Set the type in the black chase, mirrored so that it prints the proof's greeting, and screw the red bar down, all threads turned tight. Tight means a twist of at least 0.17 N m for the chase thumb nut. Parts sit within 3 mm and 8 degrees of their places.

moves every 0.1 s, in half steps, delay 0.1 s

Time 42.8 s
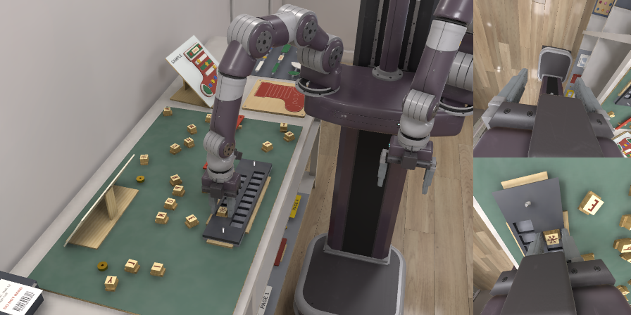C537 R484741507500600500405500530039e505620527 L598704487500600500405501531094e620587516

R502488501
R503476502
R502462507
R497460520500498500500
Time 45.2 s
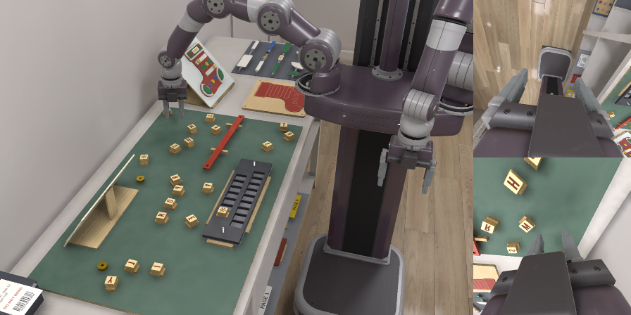C537 R440732623497600505400497492039e486623600 L598704487500600500405500531094e620588516

R460500608503490502500
R467504589505492504500
R477510561503492502500
R485512534
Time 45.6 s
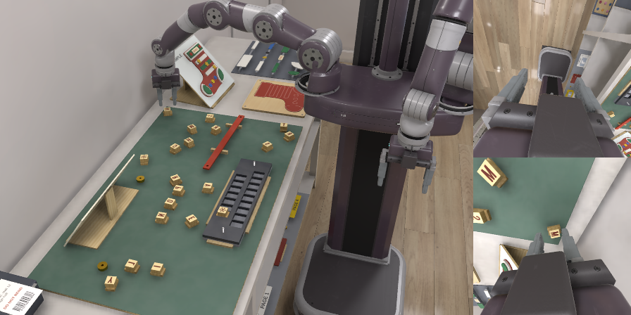C537 R432733644495600505401496485039e486636612 L598704487500600500405500531094e620588516

R494512513
R499508502503500502500
R500504500
hold
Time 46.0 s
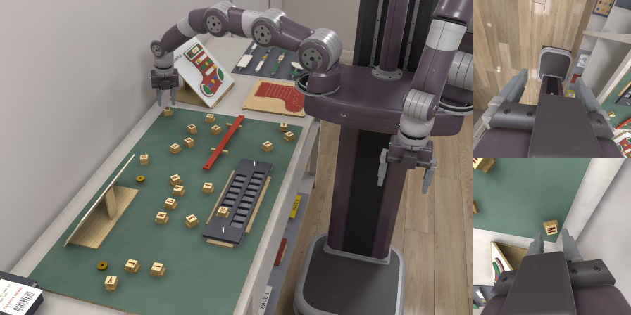C537 R430736647495600506401496483039e485643614 L598704487500600500405501531094e620588516

hold
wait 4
R502496497
hold
hold
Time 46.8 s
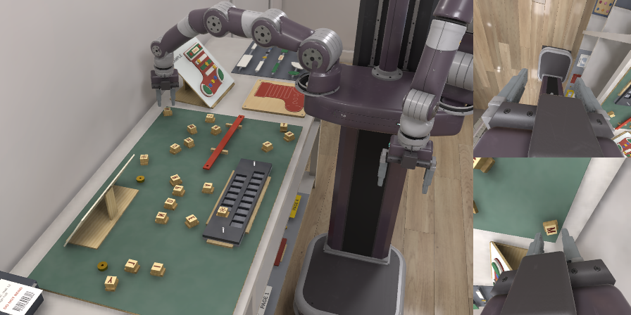C537 R430736647495600507401496483039e485643614 L598704487500600500405501531094e620588516

hold
R502504497
R502512497
R502524497
R504532498
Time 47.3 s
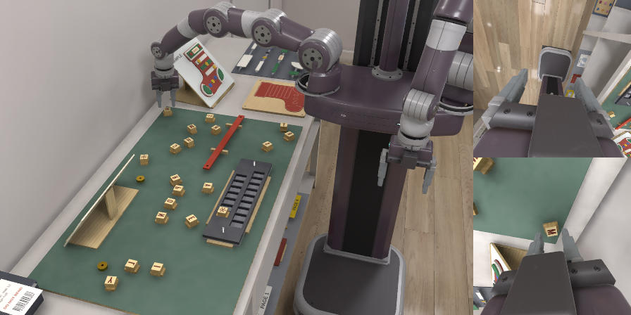C537 R430737646495600507401496483039e485643613 L598704487500600500405501531094e620588516

R504528498
R503516500
hold
hold
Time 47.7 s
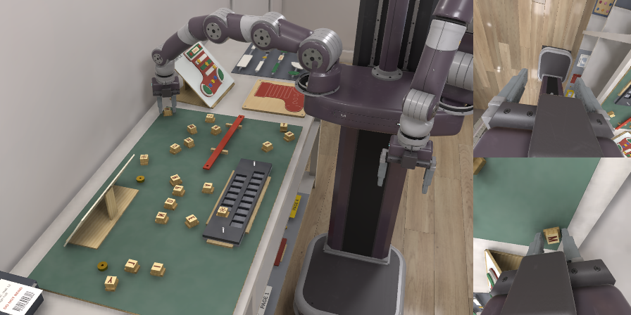C537 R430743646495600507401496483039e485648614 L598704487500600500405501531094e620588516

R501498498
hold
R501498498500500500482
hold
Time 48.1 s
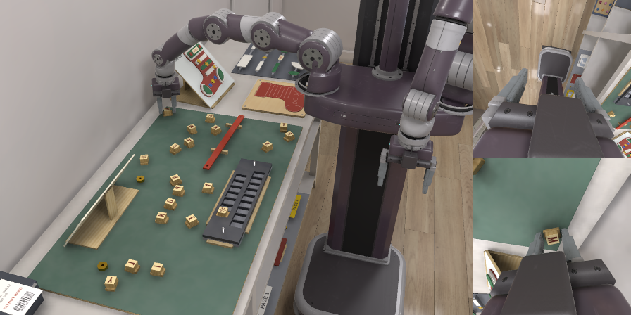C537 R430743646495600507401496483039e485648614 L598704487500600500405501531094e620588516

hold
R503498500
R503496500500500500497
R503492500
R503482500
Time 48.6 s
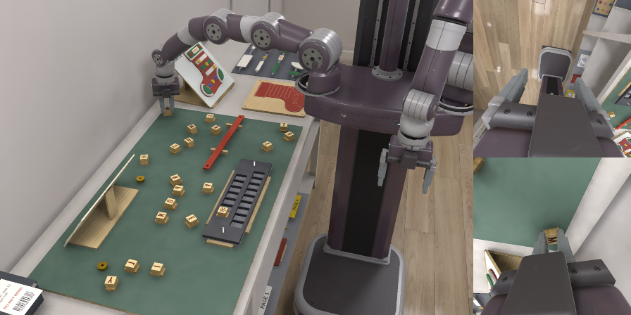C537 R430743646495600507401496483023e485648614 L598704487500600500405501531094e620588516

R502462497
R503444493
R509442476500502500500
R515452456498504499500
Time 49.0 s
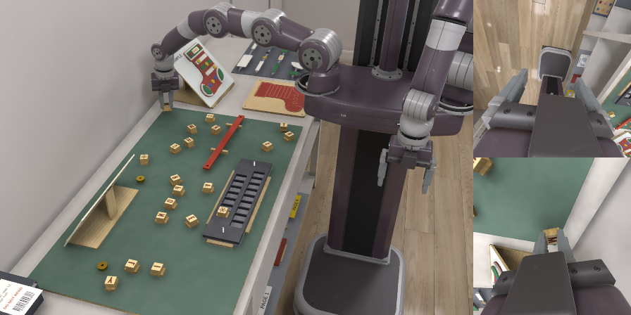C537 R430736646494600507401496483023e485642613 L598704487500600500405501531094e620588516

R524470425498508499500
R533486398498510499500
R539494380498512499500
R545498373498512499500
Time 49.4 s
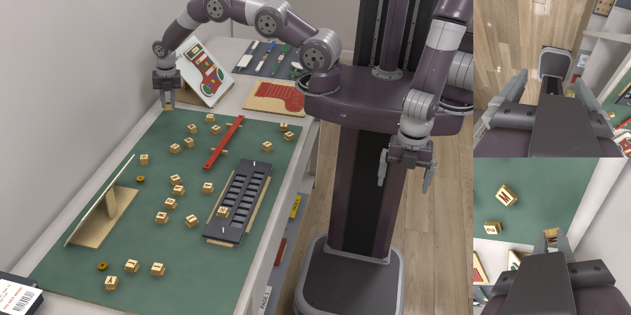C537 R435729631495600507401496489023e486627605 L598704487501600499405501531094e620588516

R551498369498512499500
R551498372498512499500
R554500372497512498500
R557500374497512498500
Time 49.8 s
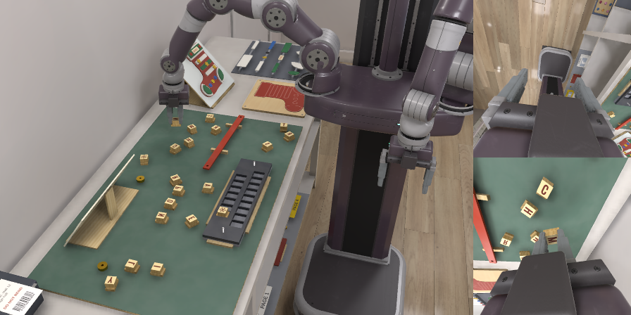C537 R445729603496600507400496498023e488616590 L598704487501600500405501531094e620588516

R559500375497512498500
R561500375497510498500
R564500375497512498500
R567498377497512498500
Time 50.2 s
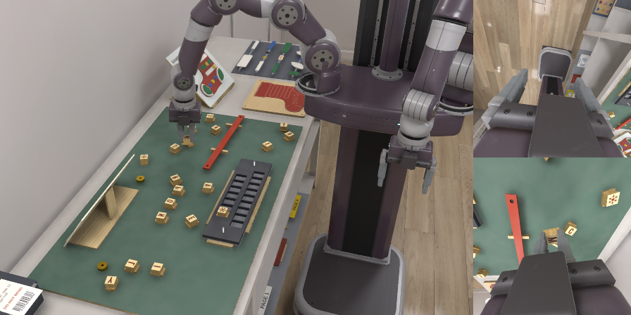C537 R456729577498600507400497506023e491610573 L598704487501600500405501531094e620588516

R570498380497512498500
R571500382496512499500
R574500382496512499500e531492417 Le502500501
R576500382497512498500
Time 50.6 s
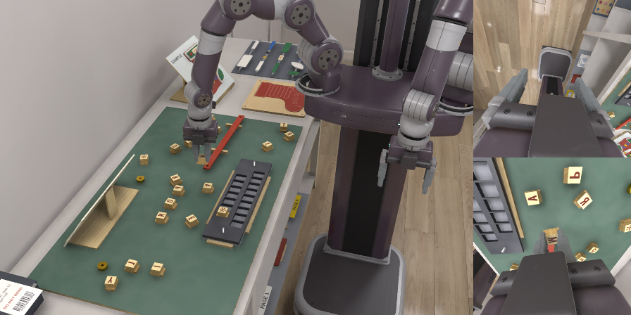C537 R470729551499600507401498515023e498608556 L598704487501600500405501531094e620588516

R580500384497512498500
R581500386497512498500
R578500393497510498500
R571504408497510498500
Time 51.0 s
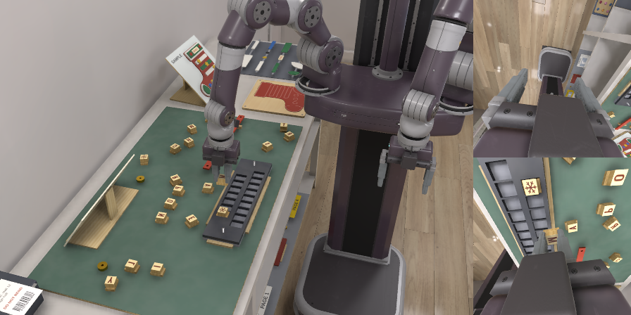C537 R486729526500600506403498524023e507607538 L598704487501600500405501531094e620588516

R552512434497508498500
R535518456497506498500
R519518477
R506516492
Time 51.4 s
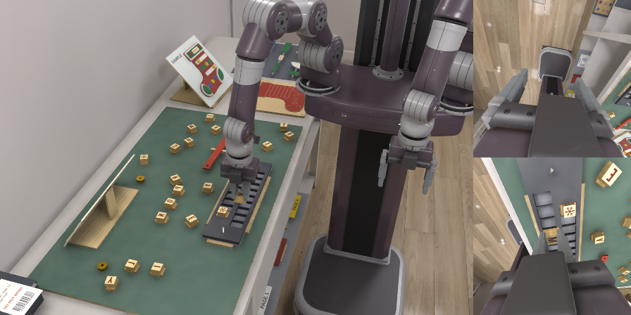C537 R497732511501600506404499530023e514610528 L598704487500600500405501531094e620588516

hold
R502502501
hold
hold
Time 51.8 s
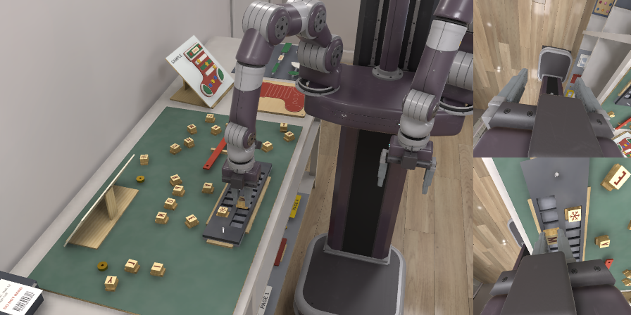C537 R498734510501600505405500530023e514612526 L598704487500600500405501531094e620588516

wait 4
R500498503
hold
hold
hold
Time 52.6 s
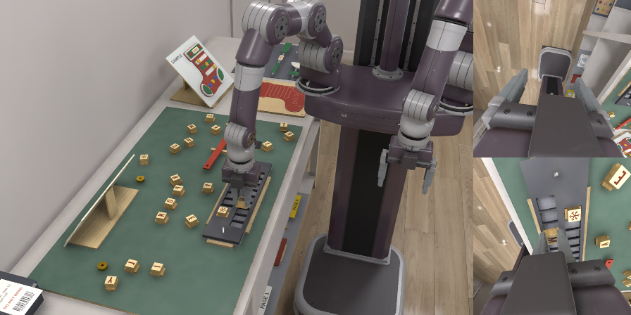C537 R498734510501600505405500530023e514612527 L598704487500600500405501531094e620588516

R502502501
R500510500500502500500
R500520500
R500526500
R502522501
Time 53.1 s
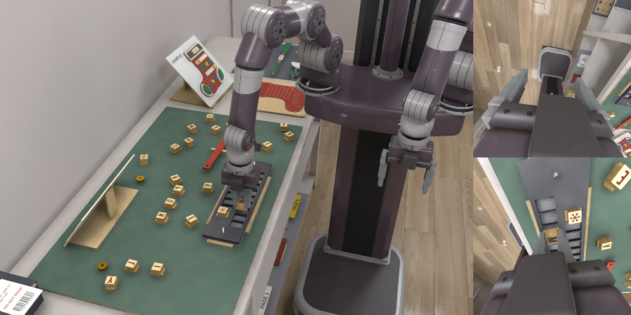C537 R498737510501600505405500531023e513614526 L598704487500600500405501531094e620588516

R502514501
R503506502
hold
hold
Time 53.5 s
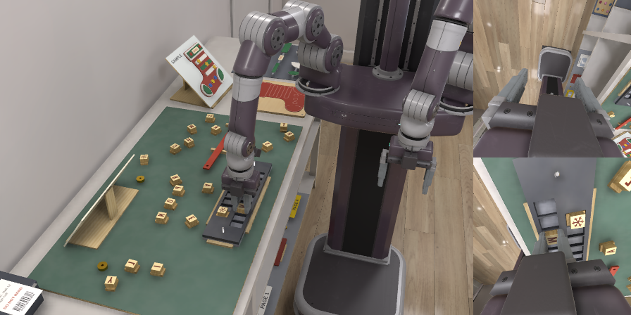C537 R498740510501600505405500531023e512617524 L598704487500600500405501531094e620588516

hold
hold
R502498501500500500516
hold
hold
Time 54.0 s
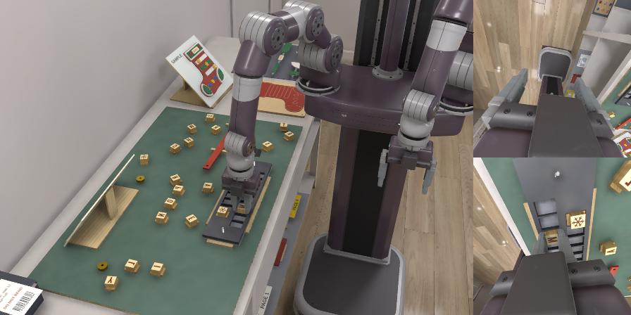C537 R498740510501600505405500531038e512617524 L598704487500600500405501531094e620588516

hold
R502496501
R502490501
R502476501
R499462504500502500500
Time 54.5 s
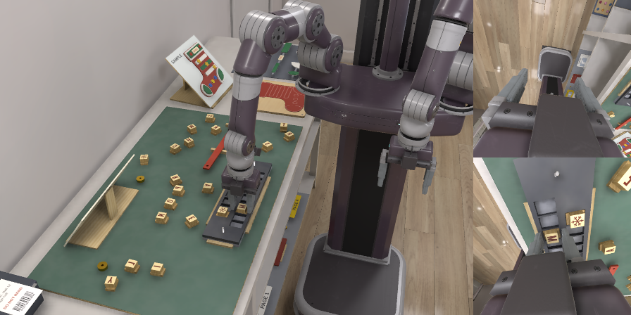C537 R498739510501600505405500531039e512616525 L598704487500600500405501531094e620588516

R488462511499508502500
R473474524499516502500
R451486543500526500500
R430494559500534500500
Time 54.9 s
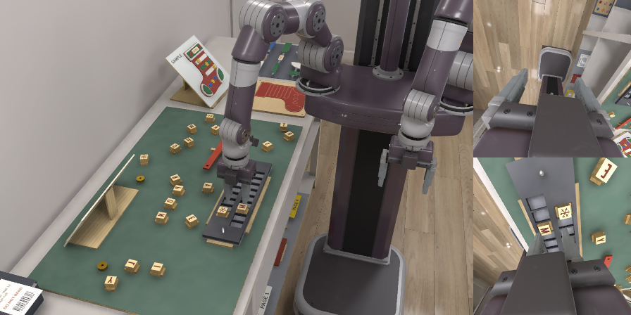C537 R493733514501600504408500539039e512611529 L598704487500600500405500531094e620588516

R414498569499538502500
R408498577499540502500
R406498579499540502500
R404498582500542503500
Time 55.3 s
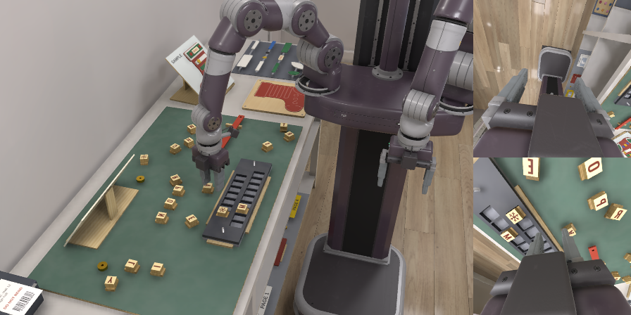C537 R475733529503600502423501563039e501612541 L598704487500600500405500531094e620588516

R405498580500540503500
R405498580500540503500
R404498579500540503500
R402498581500542503500
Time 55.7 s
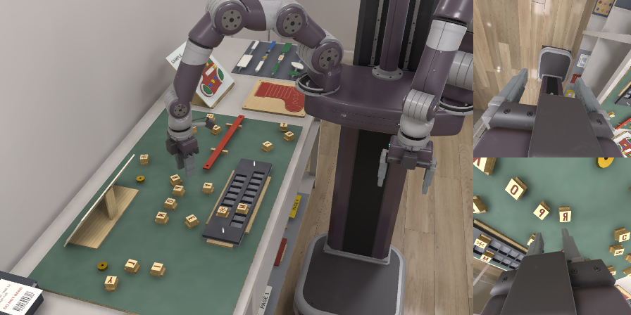C537 R454733546503600501445501583039e490616554 L598704487500600500405500531094e620588516

R405500580499540504500
R405498580501540506500
R410498577502540504500
R415498571500540503500
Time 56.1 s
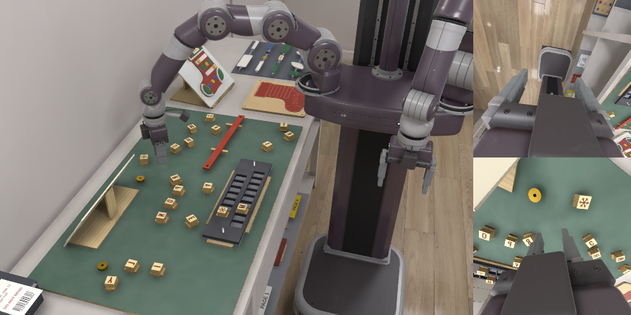C537 R431733565501600500476500597039e481627569 L598704487500600500405500531094e620588516

R431502558500534503500
R453508539500526503500
R474510523500516503500
R490510510
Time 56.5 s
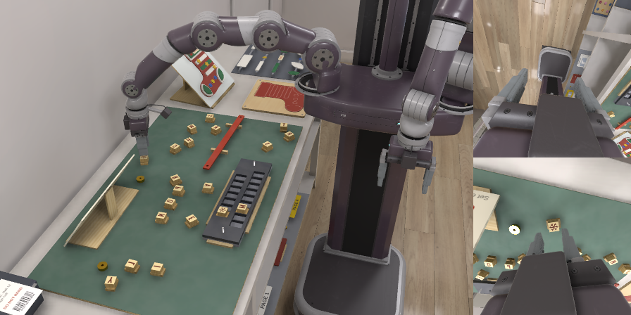C537 R420734573501600499494501600039e477635574 L598704487500600500405501531094e620588516

R499508504
hold
hold
hold
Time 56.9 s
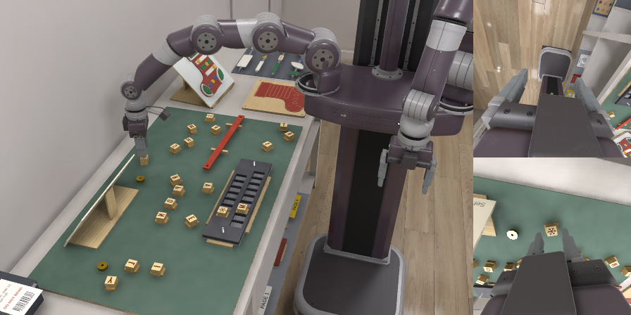C537 R419736574500600500496500600039e477638574 L598704487500600500405501531094e620588516

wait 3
R503504500
R501510498
R501522498
R503530500502502501500
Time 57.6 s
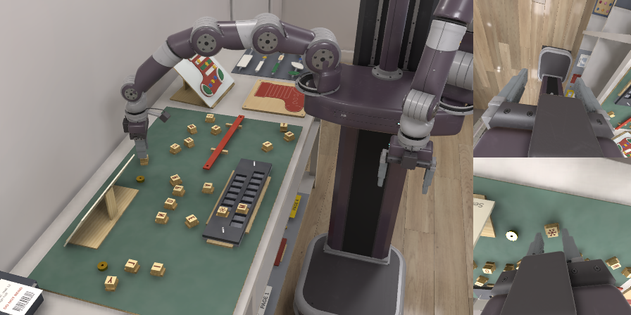C537 R419737574500600500496500600039e476639574 L598704487500600500405501531094e620588516

R504528501
R502516501
hold
hold
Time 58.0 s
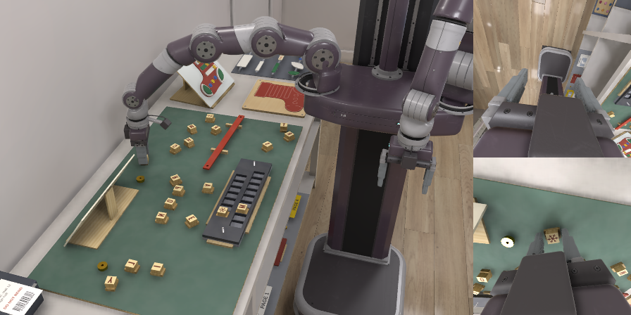C537 R420743574500600500497499600039e476644574 L598704487500600500405501531094e620588516

hold
hold
R503498500500500500482
hold
hold
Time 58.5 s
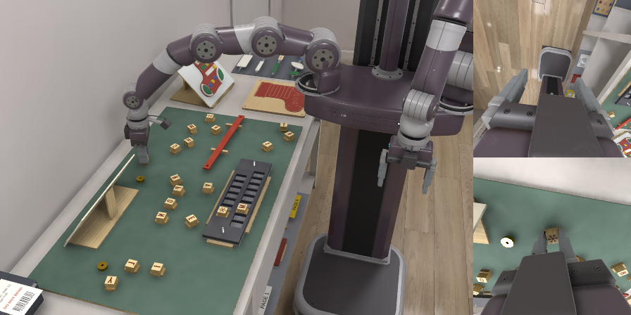C537 R420743574500600501497499600023e476644574 L598704487500600500405501531094e620588516

hold
R502494501
R502490501499500502497
R503476502
R504456501
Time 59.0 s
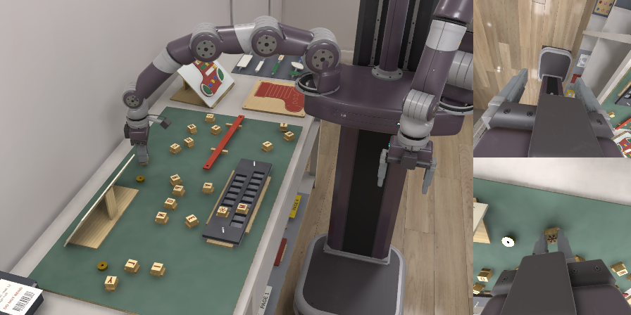C537 R420742574499600500497500600023e476643574 L598704487500600500405501531094e620588516

R508438496
R517430491500504500500 L503500502
R537428479500508497500 L503502502
R561428465500514497500 L502504501
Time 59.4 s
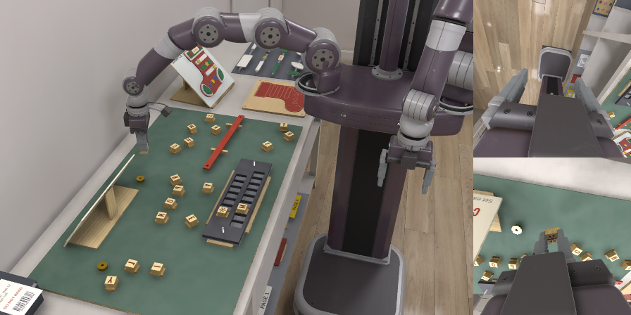C537 R422729572499600500499500600023e478632573 L598704487501600500405501531094e620588516

R583426451500518500500
R597426442500518500500 L503500500
R604428437498518499500
R606436438500520497500
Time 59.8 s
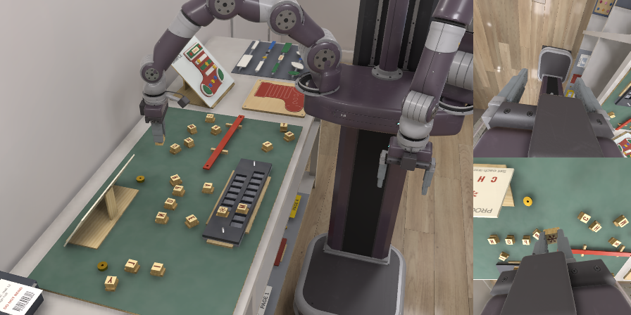C537 R439714561498600501511500599023e489611568 L598705487501600500405501531094e620588516

R606450438500520497500
R606470438498518496500
R606484438498520496500
R605494436498520499500
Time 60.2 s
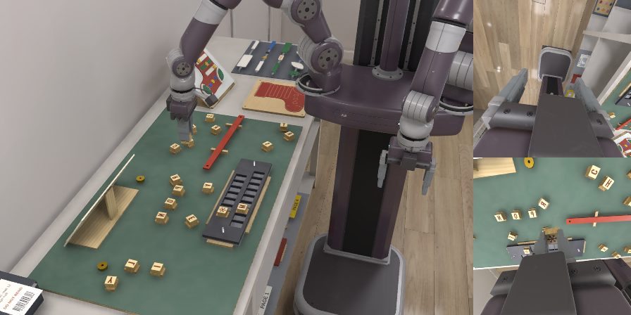C537 R461705548499600501525500597023e504596561 L598705487501600500405501531094e620588516

R605498436498518499500
R606498438497518498500
R607498437497520498500
R605498436498520499500
